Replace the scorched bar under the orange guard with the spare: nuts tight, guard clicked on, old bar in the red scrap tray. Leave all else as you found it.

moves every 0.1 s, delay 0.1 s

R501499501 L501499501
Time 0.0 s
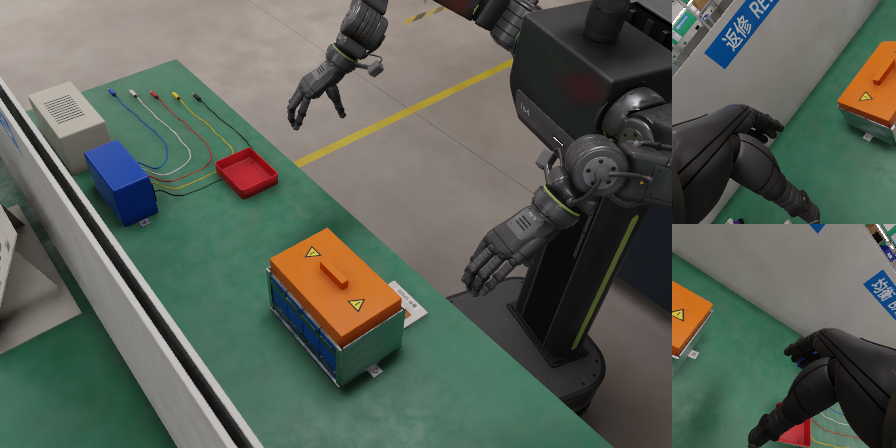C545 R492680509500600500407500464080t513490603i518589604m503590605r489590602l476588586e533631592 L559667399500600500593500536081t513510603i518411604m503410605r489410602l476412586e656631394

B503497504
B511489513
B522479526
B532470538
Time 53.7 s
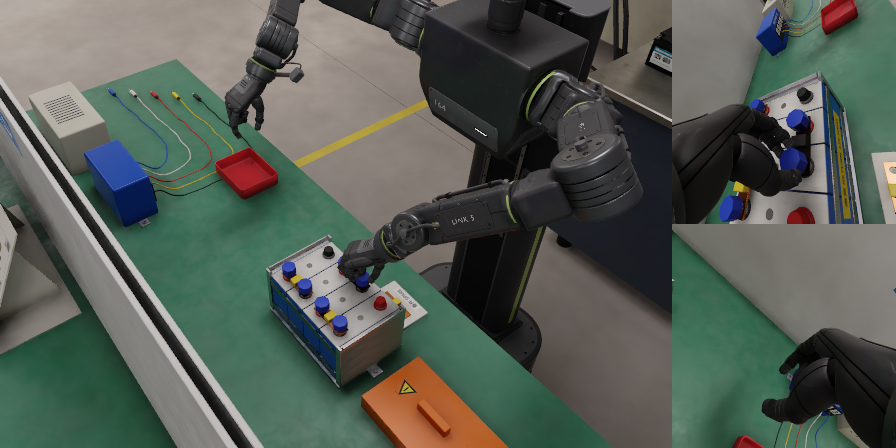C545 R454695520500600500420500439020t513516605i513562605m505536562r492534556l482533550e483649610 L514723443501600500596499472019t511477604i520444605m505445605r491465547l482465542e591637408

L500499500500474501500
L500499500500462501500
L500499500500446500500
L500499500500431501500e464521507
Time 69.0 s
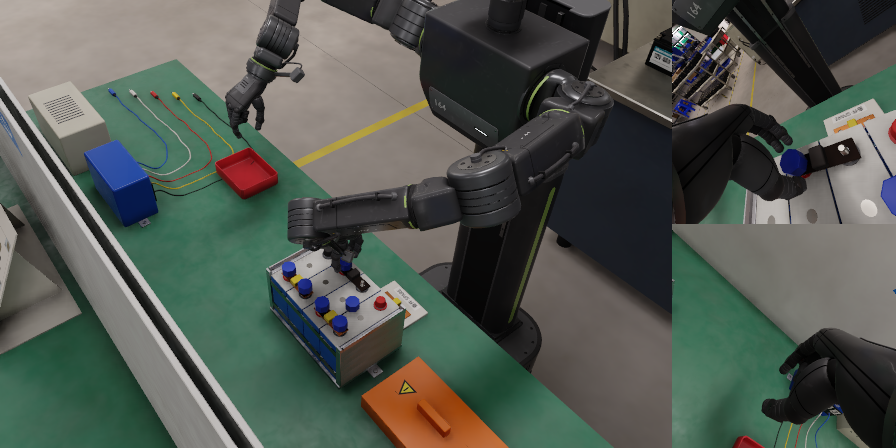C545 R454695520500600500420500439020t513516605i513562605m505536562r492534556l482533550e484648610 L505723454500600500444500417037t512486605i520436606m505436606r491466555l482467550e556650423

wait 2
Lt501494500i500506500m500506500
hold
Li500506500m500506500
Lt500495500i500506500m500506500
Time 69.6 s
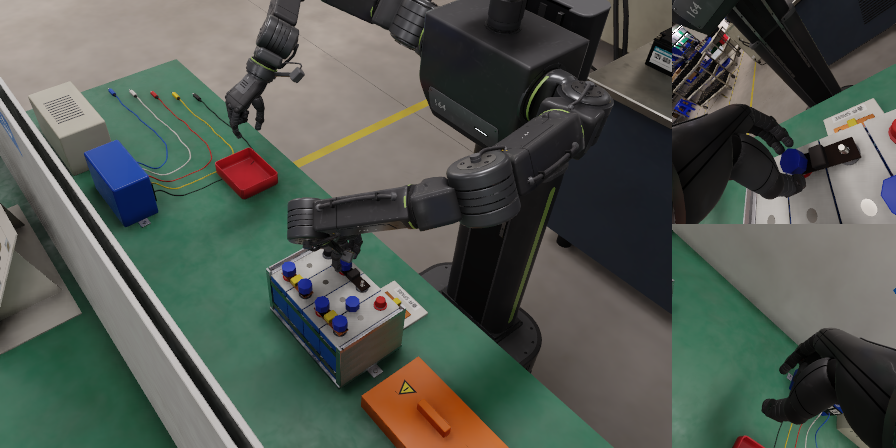C545 R454695520500600500420500439020t513516605i513562605m505536562r492534556l482533550e484648610 L505723454500600500444500417027t513481605i520441606m505441606r491466555l482467550e556650423

Lt500495500i500506500m500506500
Li500501499m500501499
Lt500496499i499504499m500504498
Lt501488497i499508498m500507497r500500499l501500499
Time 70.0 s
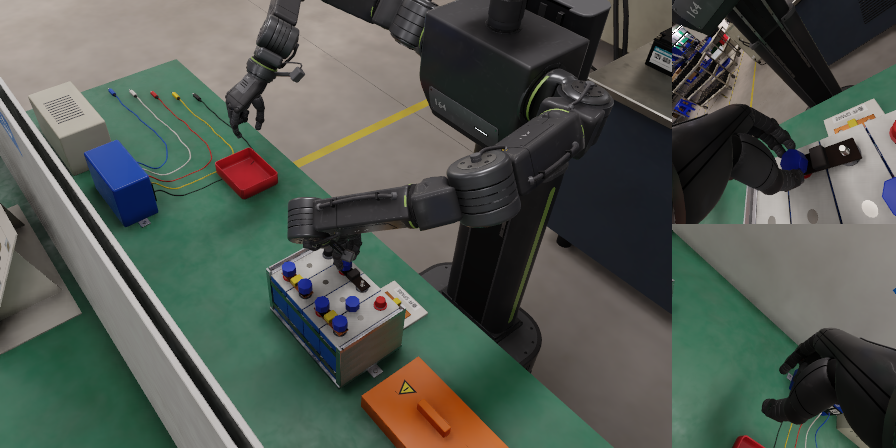C545 R454695520500600500420500439020t513516605i513562605m505536562r492534556l482533550e484648610 L505723454500600500444500417022t513478605i520444606m505443606r491466555l482467550e556650423

Lt502482494i498512497m500512496r500500498l501500498
Lt502480493i498513496m500513495
L501499500500487500500t502480493i498513496m499513495r500500498l501500498
L501500500499464500500r500500498l501500498
L502500500499442501500r500500498e543502468
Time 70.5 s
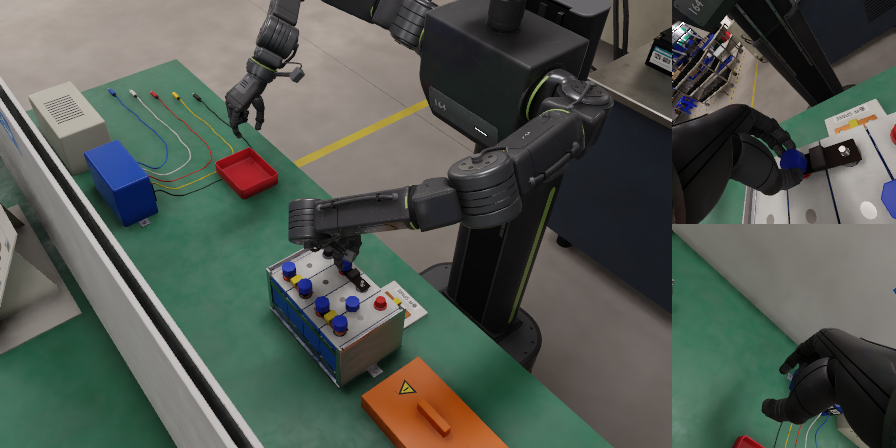C545 R454695520500600500420500439020t513516605i513562605m505536562r492534556l482533550e484648610 L505723454500600500454500411019t513477604i521445606m505444606r492466552l483467547e558650422

L502499499500428501500r500500498l500500498e553502464
L502499499501422501500e556498467
L501499499501419501500t502480493r500500498l500500498
L501498500502430502500
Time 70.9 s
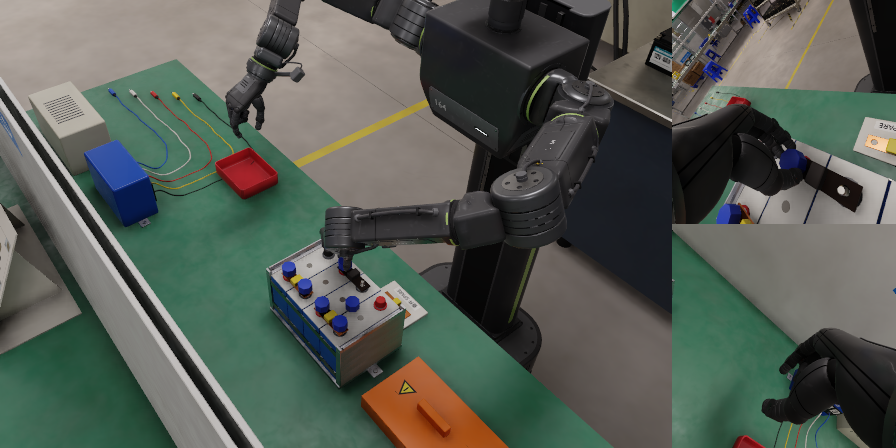C545 R454695520500600500420500439020t513516605i513562605m505536562r492534556l482533550e484648610 L506723454501600498532497405019t513476604i521445606m504444605r492466550l482467545e574648411

L501498500503449502500e515464500
L501498500503468502500r500499498l500499499
L501499500501480501500
L501499500500485500500t502483495i498511497m501510497
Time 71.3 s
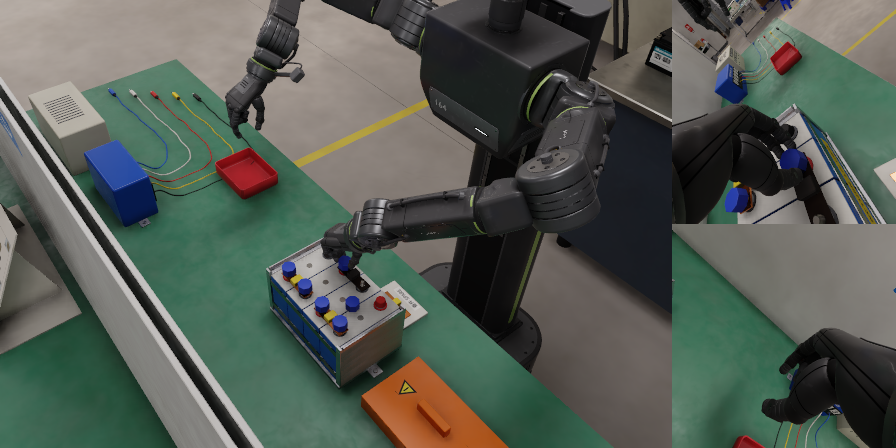C545 R454695520500600500420500439020t513516605i513562605m505536562r492534556l482533550e483648610 L506723454500600500571500430019t513477604i521445606m504445605r492465548l482466544e577638412

L501499500500486500500t502481493i497512496m501511496r500499499l500499499
L501499500500487500500t502483495i497510497m501509497
L501499500499487500500t501485496i498509498m500509497e488475516
L501499500499487500500e488477516
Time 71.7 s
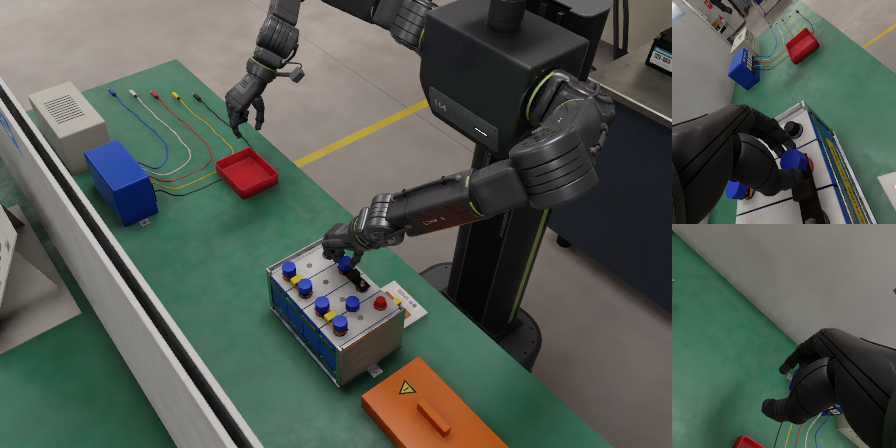C545 R454695520500600500420500439020t513516605i513562605m505536562r492534556l482533550e484648610 L505723454501600500581500441020t513477604i520445606m505444606r492464547l482465543e574630416

L503499500500487500500i498509497e493486510
L503500501501487500500t502484495e500498501
L502500501501487500500t502483494i497510496m500509496
L502500501500481500500t503482494i498510497m500510496
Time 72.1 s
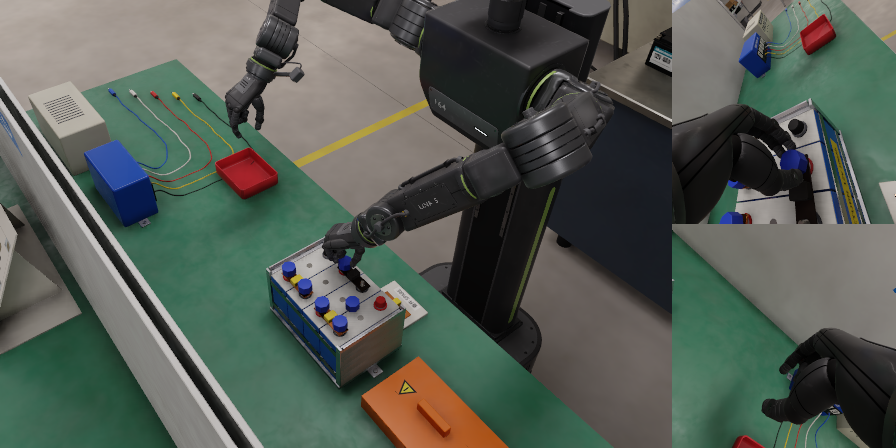C545 R454695520500600500420500439020t513516605i513562605m505536562r492534556l482533550e483648610 L506723454501600500588499453020t512477604i520446605m505444606r492464547l482465543e573628418

L502500501500465500500t503480493i498511496m500511495
L501499499499447501500t504478493m499512495
L500498498499432502500t506479493m499513495e500553488
L499498497499423503500m499514495e478535503
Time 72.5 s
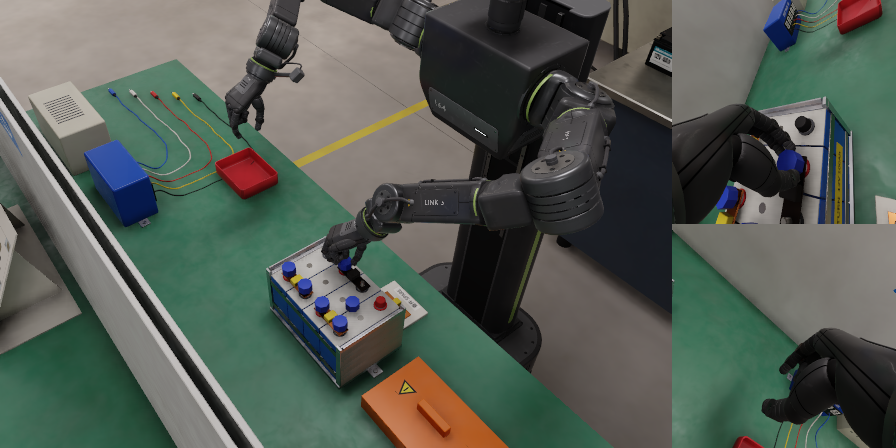C545 R454695520500600500420500439020t513516605i513562605m505536562r492534556l482533550e484648610 L506723455503600500600497496019t511476604i520446605m505443606r492464547l482465543e579644410

L499498498499419503500t506481494e455511520
L500498499499418502500e438483539
L501498499499419501500e431462556
L501498499498419500500t502479493m500511495e432452570
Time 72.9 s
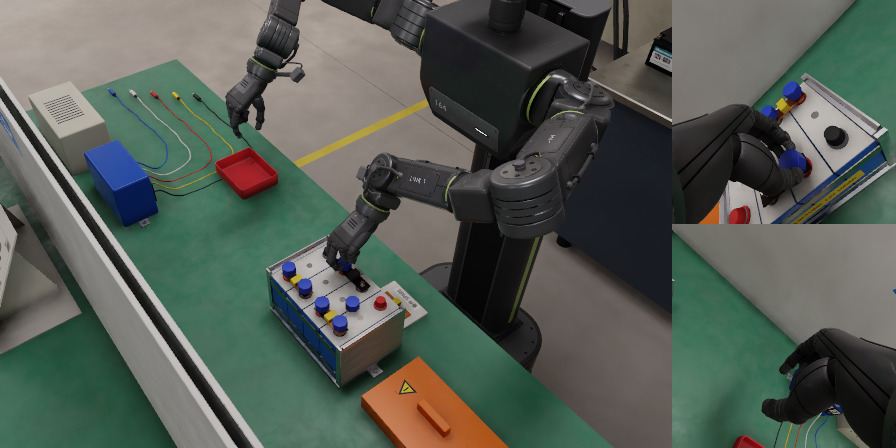C545 R454695520500600500420500439020t513516605i513562605m505536562r492534556l482533550e483648610 L505723454501600502568497574019t514477604i520446605m504445606r492464547l482465543e563643419

L501498499497419500500e440453578
L501498499497418500500e451469571
L502497499498418500500e462484561
L502497499499422500500e471494550
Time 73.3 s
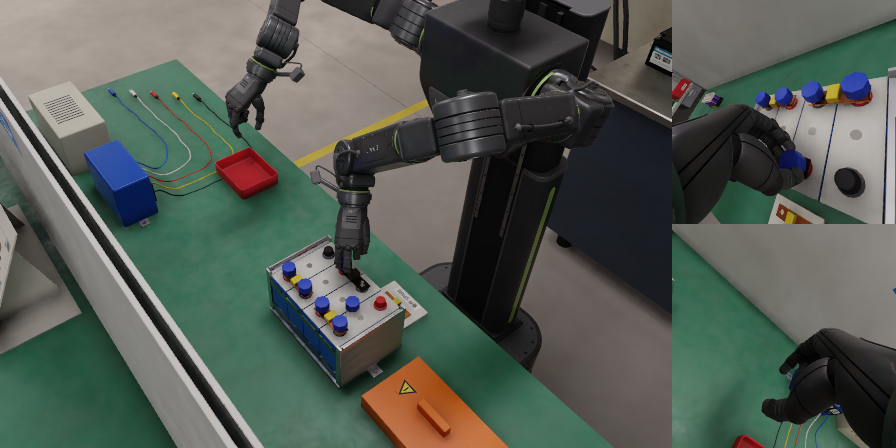C545 R454695521500600500420500439020t513516605i513562605m505536562r492534556l482533550e483648610 L505723454500600501487499599019t514477604i520447605m504445605r492464547l482465543e547631440

L501498500499442500500
Lt501479493i499510497m500511496e489500521
L501498501
hold
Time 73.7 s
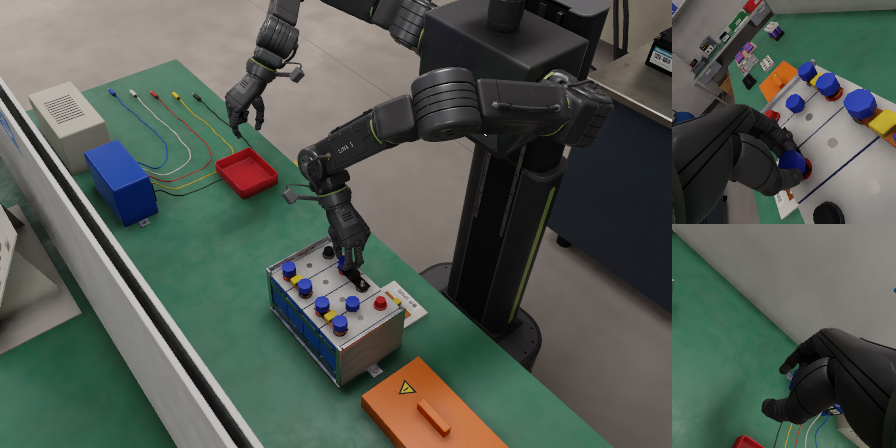C545 R454695520500600500420500439020t513516605i513562605m505536562r492534556l482533550e483648610 L505723453499600500442500581018t512477604i520447605m504444606r492464547l482465543e543630449

hold
hold
Lt503484495i498507498m500510496
L502497500501503500500t501494499i499502500m500503499
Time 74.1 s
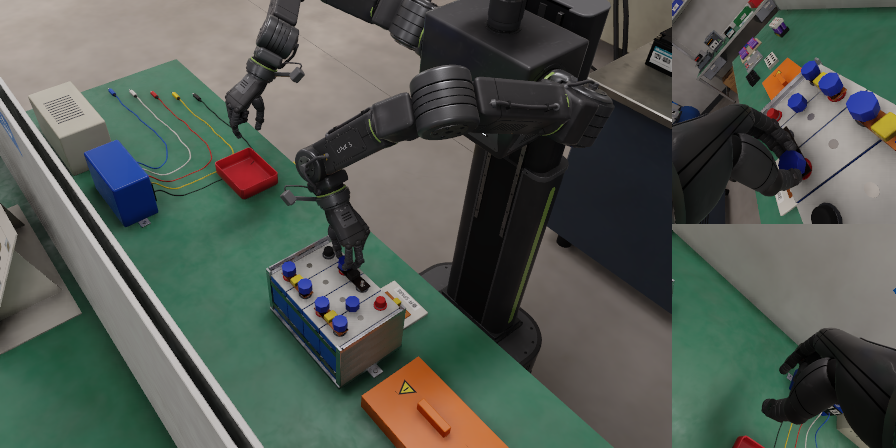C545 R454695520500600500420500439020t513516605i513562605m505536562r492534556l482533550e483648610 L505723454500600500441500581019t512477604i520447605m504444606r492464547l482465543e543630449

L503496500501524500500t500501500i500499500m500499500e507500486
L503495500500547500500t500501500m500499500e515497475
L502495500500566500500t500502500i500499500m500498500
L502496501500576500500t499501500i500498500m500497500
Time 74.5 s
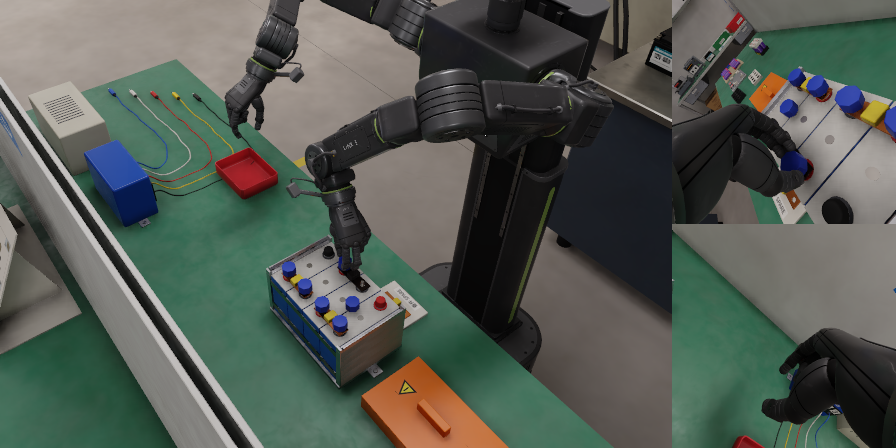C545 R454695520500600500420500439020t513516605i513562605m505536562r492534556l482533550e483648610 L505722453500600500475500597024t513480605i520446605m504443606r492464547l482465543e546629444

L502498502500580500500t498504500i500494500m500494500r500500501l500500501e531493462
L503500502500581499500t499504499i500494499m500496499r500501504l501502502e541510444
L502500502500581500500t500503499i500495500m501498499r500501503l500501504e552524433
L502500501501581500500t501500500r500501506l500501503e564538428
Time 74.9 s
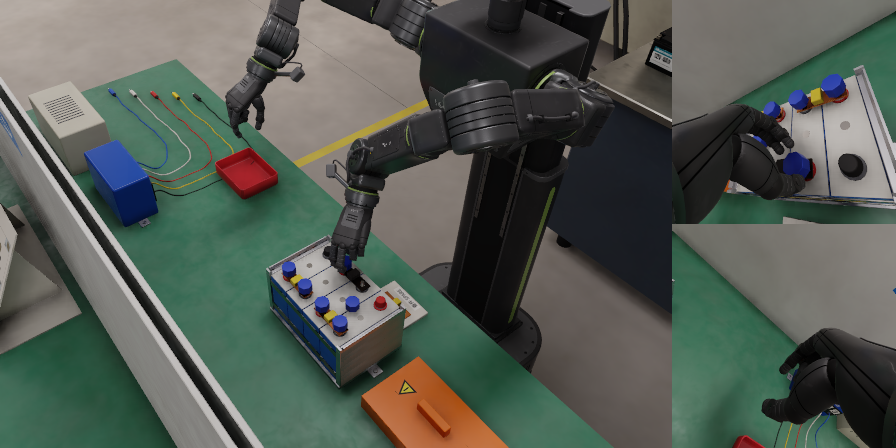C545 R454695520500600500420500439020t513516605i513562605m505536562r492534556l482533550e483648610 L505722454501600501557499582033t512484604i520440605m505438605r492465550l482467545e557629429

L503499501500581501500e569541436
L503499500500580501500r500501504l500500501e565534450
L503499499500576502500r500500502l500500501e552523467
L503500499501572502500l500500501
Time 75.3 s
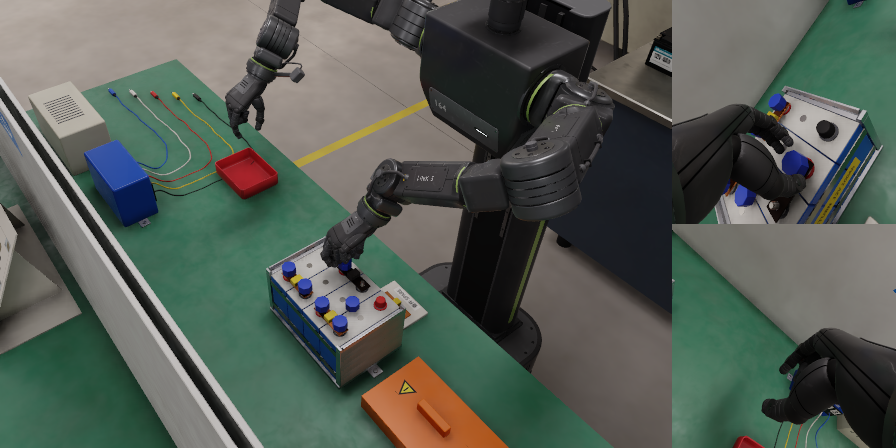C545 R454695520500600500420500439020t513516605i513562605m505536562r492534556l482533550e484648610 L506722454504600500599496510032t513483605i520438605m505438605r492466555l482467547e576639412

L502499499501563502500l500500501e505475505
L499497498501550503500l500500501e497478508
L496496498501539504500l501500502
L496496498501532504500e512536486
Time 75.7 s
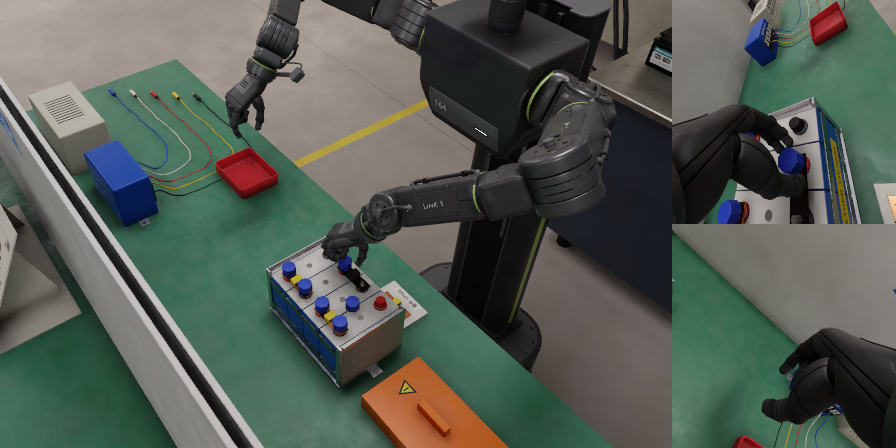C545 R454695520500600500420500439020t513516605i513562605m505536562r492534556l482533550e484648610 L506722454502600499587497451032t513483605i520438605m505438605r492466555l482467549e578635413

L499498499501531502500e515553482
L502499499501537501500
L503500499501551500500
L502500500501565500500e478544506
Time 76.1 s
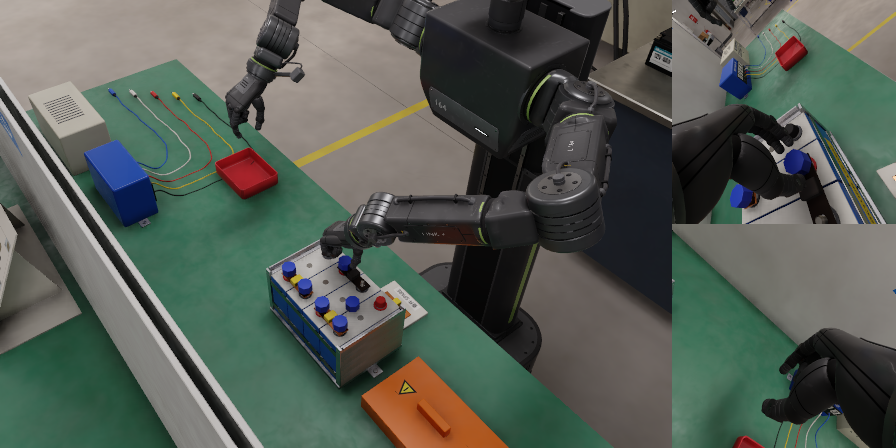C545 R455695520500600500420500439020t513516605i513562605m505536562r492534556l482533550e484648610 L505722453501600498562498421032t513483605i520438605m505438605r492466555l482467550e581651408

L502501501502575500500e459532517
L501501502502579500500e448518526
L501502503502578500500e440500534
L501502502502572500500e438477543
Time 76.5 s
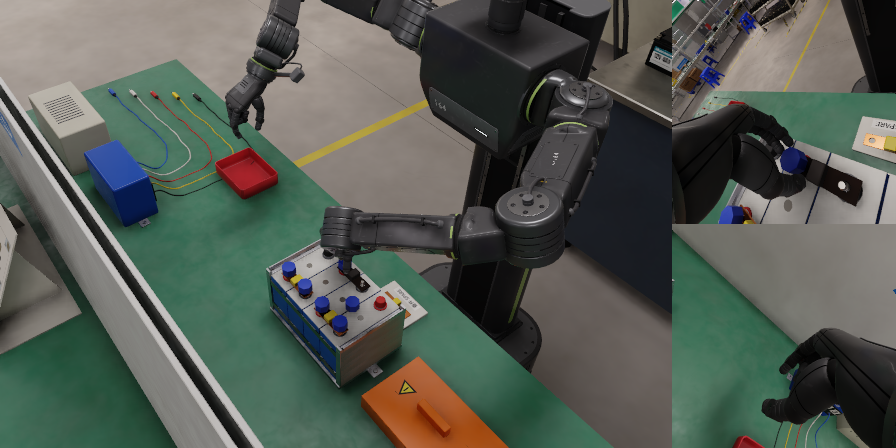C545 R454695520500600500420500439020t513516605i513562605m505536562r491534556l482533550e484648610 L505723453500600499485499401032t513483605i520438605m505438605r492466555l482467550e568658414

L501501501501551500500e453471536
hold
hold
hold
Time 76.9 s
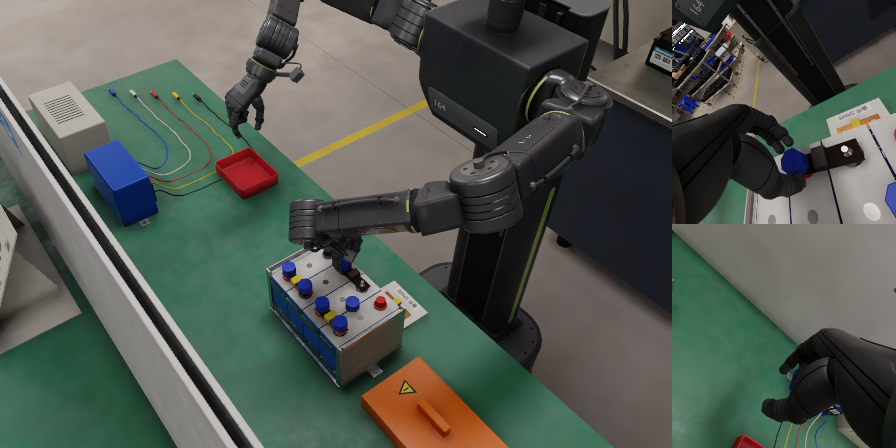C545 R454695520500600500420500439020t513516605i513562605m505536562r492534556l482533550e484648610 L505723454500600501445500417032t513483605i520438605m505438605r492466555l482467550e557651423

L502500499499501500500
hold
Lt500496500i500504500m500503500
L501499500t500494500i500505500m500505500
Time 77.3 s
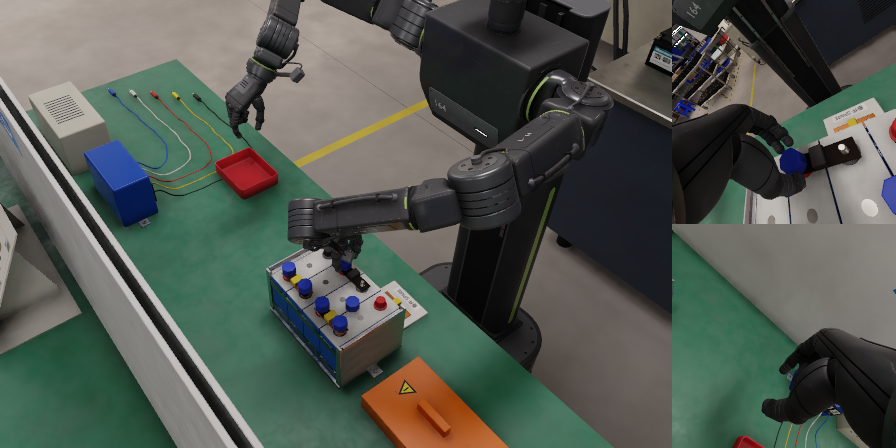C545 R454695520500600500420500439020t513516605i513562605m505536562r492534556l482533550e484648610 L505723454500600500444500417031t513483605i520439605m505439605r492466555l482467550e556651423

Li500505500m500505500
Lt500495500i500505500m500505500
Lt500500499i500506500m500505500
Lt500499500i499501500m500501500
Lt501493499i499503499m500502499r500500499
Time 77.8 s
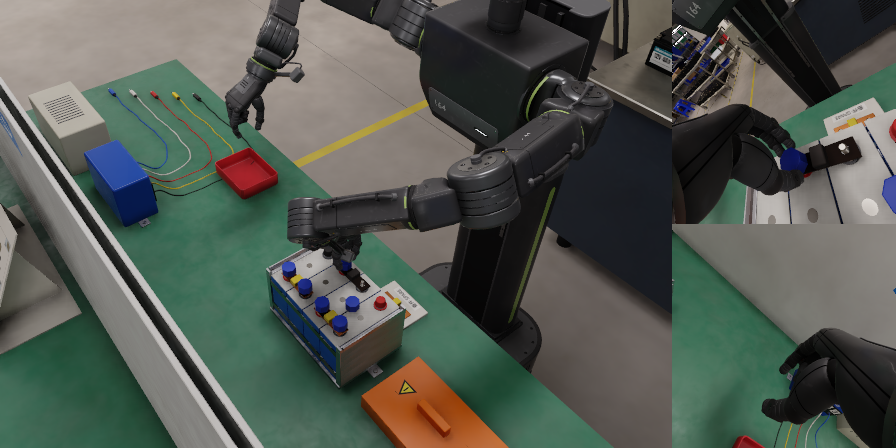C545 R454695520500600500420500439020t513516605i513562605m505536562r492534556l482533550e484648610 L505723454500600500444500417023t512479605i520444606m505444606r492466555l482467550e556651423

Lt501486497i499505498m500504498r500500497l500500498
L501500499500495500500t502483495i499508497m500507497
L502500500500474500500
L502500500500450500500i498510497m499508497r500500498l500500498e536505472
L502499500500432501500r500500498
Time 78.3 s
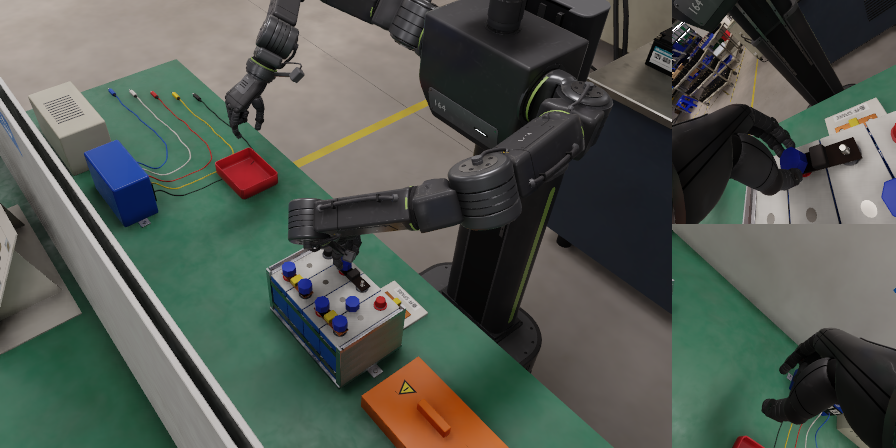C545 R454695520500600500420500439020t513516605i513562605m505536562r492534556l482533550e484648610 L505723454500600499455499411020t512477604i520444605m506444605r492466553l482467548e560651420

L502499500500424501500r500500498l500500498
L501499499501421501500
L501499500501423501500i499509498r500500498l500499498e537470486
L501499501502435502500
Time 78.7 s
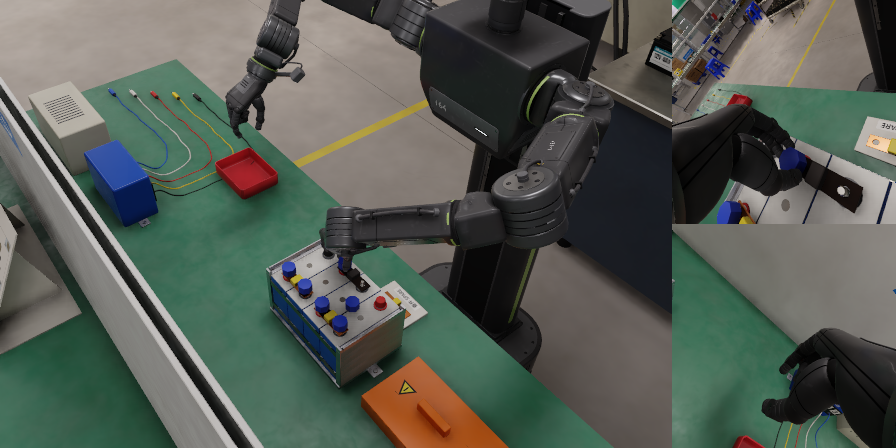C545 R455695520500600500420500439020t513516605i513562605m505536562r492534556l482533550e484648610 L505723454501600497534497406019t512477604i520444605m505445605r492466551l482467546e575646411

L501498501502448502500
L501499501502458502500r499499498l500499498
L501498500502469501500e479449530
L501498500e486470520
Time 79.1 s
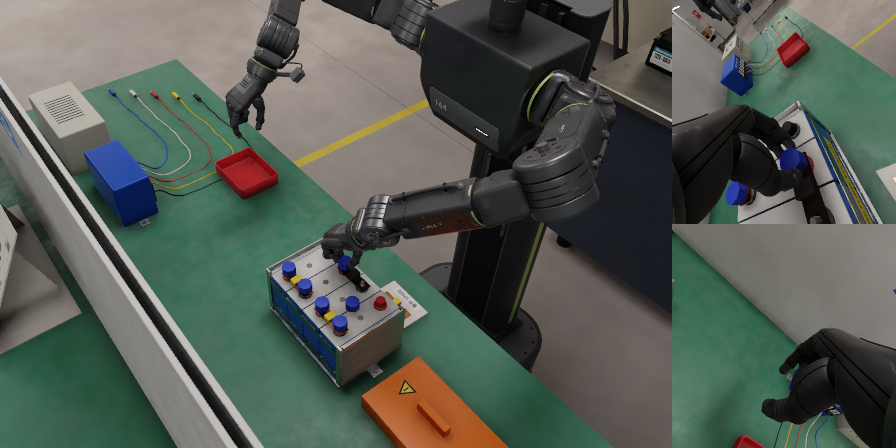C545 R455695520500600500420500439020t513516605i513562605m505536562r492534556l482533550e483648610 L505723454501600499580499440019t512478604i520445605m505446605r492466548l482465543e573629417

Lt503483495m500505498r500499499e494488509
hold
hold
hold
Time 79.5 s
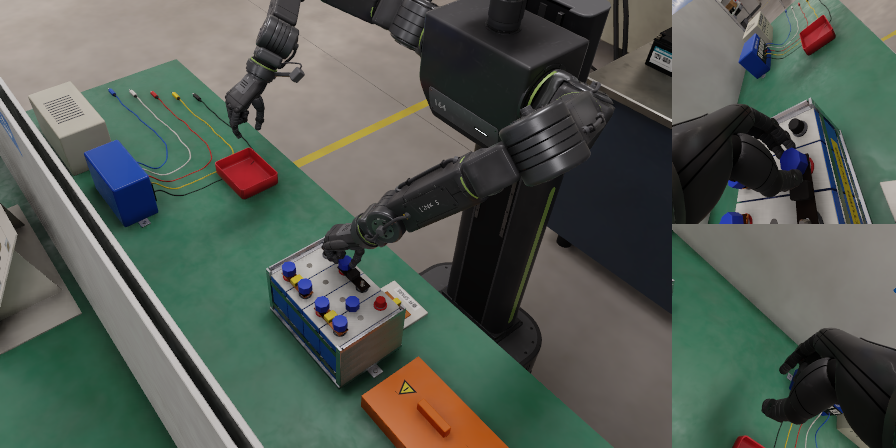C545 R454695520500600500420500439020t513516605i513562605m505536562r492534556l482533550e484648610 L505723454500600500586500449019t512478604i520445605m505446605r492465547l482465543e572626420

hold
Le501503498
L501499501e506509492
Le513520484
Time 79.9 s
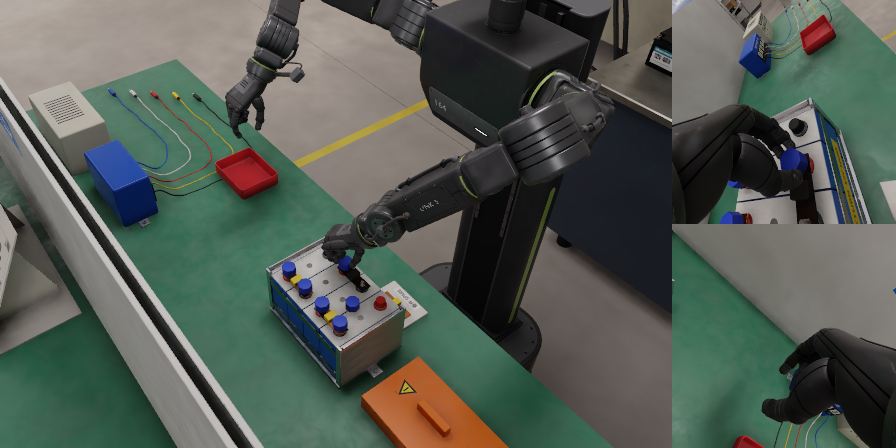C545 R454695520500600500420500439020t513516605i513562605m505536562r491534556l482533550e484648610 L505723454500600500586500449019t512478604i520445605m505446605r492465547l482465543e572626419

Le519531477
L501499501e523540474
Le524545475
L502499501500490500500e523544479
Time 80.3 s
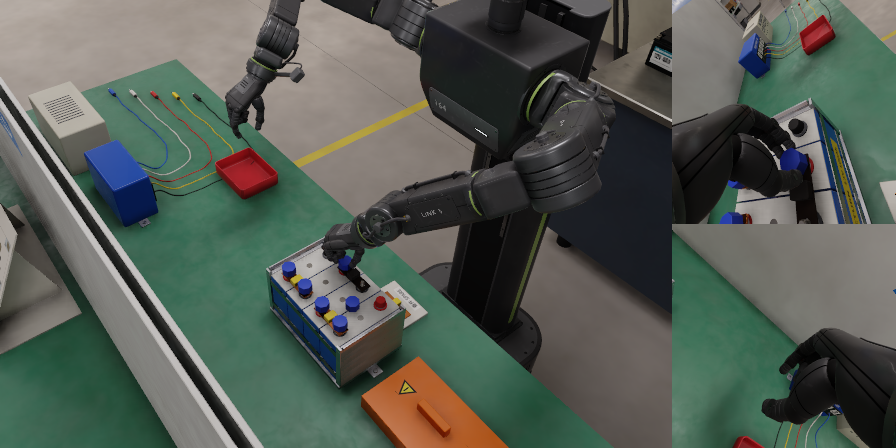C545 R454695520500600500420500439020t513516605i513562605m505536562r492534556l482533550e484648610 L505723454501600500586500449020t512478604i520445605m505446605r492465547l482465543e578637412

L502500501500476500500e522546482
L502499501500463500500
L501499500499451501500
L501499500499439502500
